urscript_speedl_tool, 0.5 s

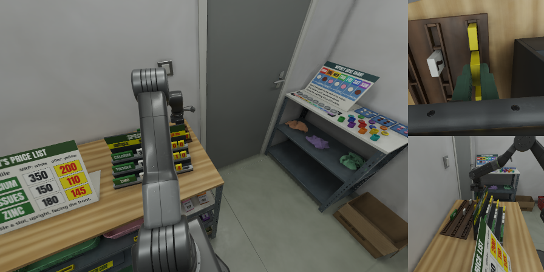R -147 642 773, 0 100 0, 29 0 -96, 11. Base. Camera 733, 0 66 75, 100 0 0

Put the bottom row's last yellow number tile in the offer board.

speedl(in_tool([0.111, 0.136, -0.200, 0.00, 0.00, 0.00]), a=5)
rq_move(255)
set_base([0.000, 0.000, 0.000])
